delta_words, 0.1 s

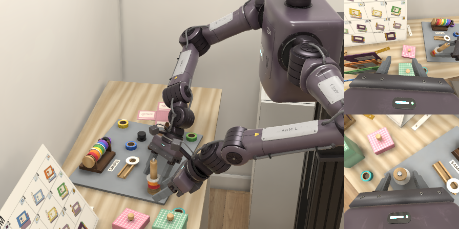R -49 1101 1490, -41 84 -36, -66 0 75, 61. L -19 963 1239, -65 71 27, 38 1 92, 58. Base. Camera 1171, 0 50 86, 100 -1 0

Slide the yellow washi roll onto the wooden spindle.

R right 2 up 3 away 4 L right 0 B500500500
